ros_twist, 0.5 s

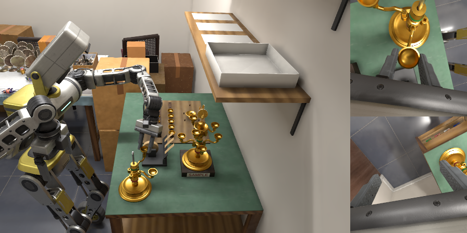R 280 -319 348, 0 0 -100, 0 100 0, 110. L 462 -5 174, -9 -41 -91, -98 21 0, 37. Base. Camera 735 -818 966, -14 80 -58, 98 21 5

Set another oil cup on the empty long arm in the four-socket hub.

right_twist: {linear: {x: 0.000, y: 0.000, z: 0.000}, angular: {x: 0.00, y: 0.00, z: 0.00}}
right_gripper: {position: 0.110}
left_twist: {linear: {x: -0.001, y: -0.001, z: -0.022}, angular: {x: 0.00, y: 0.00, z: 0.00}}
left_gripper: {position: 0.027}
cmd_vel: {linear: {x: 0.000, y: 0.000}, angular: {z: 0.000}}
